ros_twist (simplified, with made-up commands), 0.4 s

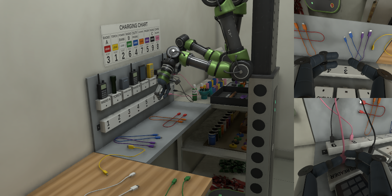R 498 -227 217, 19 39 -90, -13 92 37, 4, tips 0 -10 127, 12 12 131, -12 11 132. L 339 317 207, 23 0 -97, 0 100 0, 21, tips 0 20 130, 12 -18 131, -12 -19 130. Base. Camera -357 1669 646, 48 -83 -27, -87 -48 -6

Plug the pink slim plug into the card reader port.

right_twist: {linear: {x: 0.002, y: 0.001, z: 0.001}, angular: {x: 0.00, y: 0.00, z: 0.00}}
right_gripper: {position: 0.011}
right_thumb: {thumb_x: 0.000, thumb_y: -0.040, thumb_z: 0.020}
right_index: {index_x: 0.000, index_y: 0.039, index_z: 0.018}
right_middle: {middle_x: 0.000, middle_y: 0.040, middle_z: 0.020}
left_twist: {linear: {x: -0.001, y: 0.000, z: 0.000}, angular: {x: 0.00, y: 0.00, z: 0.00}}
left_gripper: {position: 0.021}
left_thumb: {thumb_x: 0.000, thumb_y: 0.000, thumb_z: 0.000}
left_index: {index_x: 0.000, index_y: 0.000, index_z: 0.000}
left_middle: {middle_x: 0.000, middle_y: 0.000, middle_z: 0.000}
cmd_vel: {linear: {x: -0.001, y: 0.000}, angular: {z: -0.001}}
